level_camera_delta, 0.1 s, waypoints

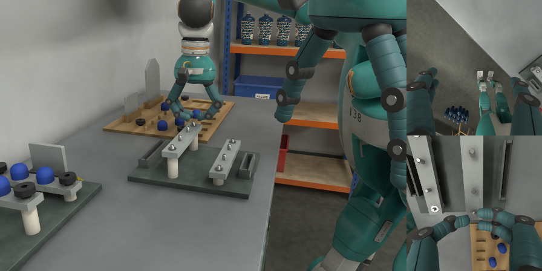R -18 245 721, -1 100 0, -97 -1 25, 11, tips 0 -15 129, 12 13 131, -12 12 131. L 121 104 280, 0 100 0, -42 0 91, 126, tips 0 75 145, 12 -74 147, -12 -74 147. Base. Camera 1180, 1 36 93, 100 -2 0

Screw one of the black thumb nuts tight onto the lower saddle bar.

R495485510500486499507t500497500i500505500m500505500 L500500500 B500500501
